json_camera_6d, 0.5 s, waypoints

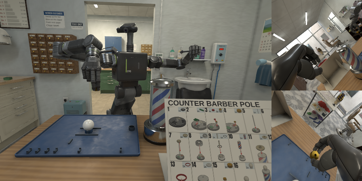R -178 -17 599, -3 98 21, 22 21 -95, 22, tips 15 29 124, 24 67 125, 6 66 125, -10 42 56, -22 42 51. L 386 -225 911, -25 84 -49, 34 55 76, 16, tips 15 -31 124, 21 -62 125, 4 -62 126, -12 -62 122, -28 -65 109. Base. Camera 397, 2 -98 -22
{"right": {"position": [-0.178, -0.017, 0.599], "rotation": [0.976, -0.022, 0.218, 0.217, 0.213, -0.953], "gripper": 0.022, "thumb": [0.015, 0.029, 0.124], "index": [0.024, 0.067, 0.125], "middle": [0.006, 0.066, 0.125], "ring": [-0.010, 0.042, 0.056], "little": [-0.022, 0.042, 0.051]}, "left": {"position": [0.386, -0.225, 0.911], "rotation": [-0.905, -0.023, 0.425, 0.344, 0.549, 0.762], "gripper": 0.016, "thumb": [0.015, -0.031, 0.124], "index": [0.021, -0.062, 0.125], "middle": [0.004, -0.062, 0.126], "ring": [-0.012, -0.062, 0.122], "little": [-0.028, -0.065, 0.109]}, "base": [0.000, 0.000, 0.000]}

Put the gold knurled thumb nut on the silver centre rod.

{"right": {"position": [-0.051, -0.087, 0.610], "rotation": [0.878, -0.083, 0.472, 0.478, 0.203, -0.854], "gripper": 0.008, "thumb": [0.016, 0.044, 0.120], "index": [0.023, 0.059, 0.123], "middle": [0.006, 0.058, 0.122], "ring": [-0.010, 0.042, 0.056], "little": [-0.021, 0.041, 0.052]}, "left": {"position": [0.387, -0.224, 0.911], "rotation": [-0.905, -0.023, 0.425, 0.344, 0.549, 0.762], "gripper": 0.016, "thumb": [0.015, -0.031, 0.124], "index": [0.021, -0.063, 0.126], "middle": [0.004, -0.063, 0.126], "ring": [-0.012, -0.062, 0.122], "little": [-0.028, -0.065, 0.109]}, "base": [0.000, 0.000, 0.000]}
